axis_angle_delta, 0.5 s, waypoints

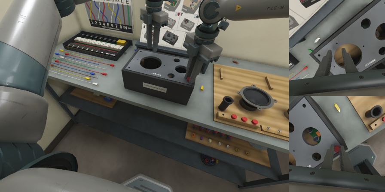R 579 -14 952, 0 0 -100, -71 -70 0, 18. L 714 199 980, 0 0 -100, -51 -86 0, 32. Base. Camera 129 27 1322, 60 22 -77, 34 -94 0

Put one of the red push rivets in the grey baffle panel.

right position: 0.0 0.0 -0.9; rotation: 0.94 -0.34 0.07 0.1; gripper: 3.3
left position: 0.0 0.0 0.0
base: 0.0 0.0 0.0
